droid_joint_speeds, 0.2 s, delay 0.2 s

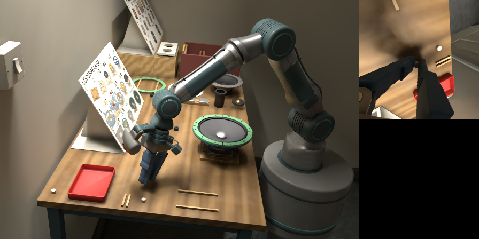R joints -49 32 92 12 40 56, 434 512 30, 8 30 -95, 25 92 31, 11. Torso joints 15. Base. Camera -15 1319 762, 35 -80 -49, -90 -44 8

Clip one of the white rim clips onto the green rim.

[0.00, 0.00, 0.00, 0.00, 0.00, 0.00, 0.91, 0.000, 0.000, 0.000, 0.00]
